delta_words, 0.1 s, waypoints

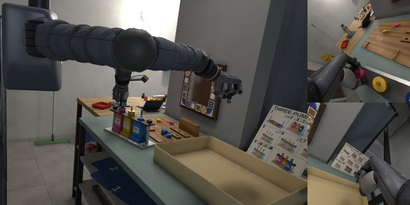R 298 160 889, 39 90 18, 83 -43 36, 0, tips 21 44 80, 18 47 124, 6 44 75, -10 40 66, -22 39 60. L -117 320 1205, 0 100 0, 12 0 -99, 26, tips 15 -26 124, 24 -67 125, 6 -67 125, -10 -40 65, -22 -39 59. Base. Camera 456, 3 22 97, 99 -12 0

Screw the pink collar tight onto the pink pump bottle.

R right 0t500500500i500500500m500500500r500500500l500499500 L down 5 cw 1 close 16t502475492i498513496m499510497r500500498l501499497 B500500500
